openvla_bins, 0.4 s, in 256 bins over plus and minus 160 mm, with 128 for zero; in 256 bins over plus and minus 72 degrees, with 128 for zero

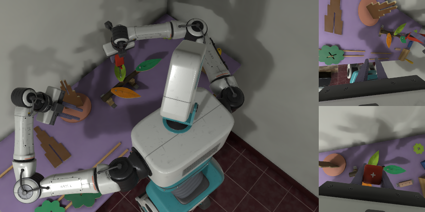R -196 -227 1494, -17 20 97, 89 -39 23, 42. L -323 31 1252, 44 23 87, 30 -95 10, 24. Base. Camera 1422, 2 -49 -87

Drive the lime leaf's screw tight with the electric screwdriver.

129 130 131 128 128 128 63 128 128 128 128 128 128 47 128 128 128
